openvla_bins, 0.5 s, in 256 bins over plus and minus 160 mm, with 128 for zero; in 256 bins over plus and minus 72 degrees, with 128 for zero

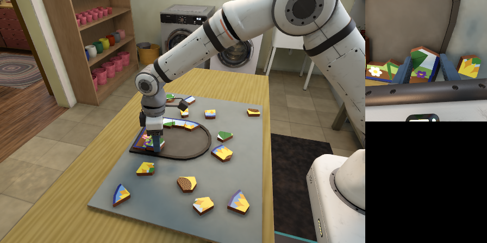R -84 68 733, 0 80 60, 8 60 -80, 50. Camera 539, -1 -80 -60

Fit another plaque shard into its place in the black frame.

126 134 132 128 128 128 107
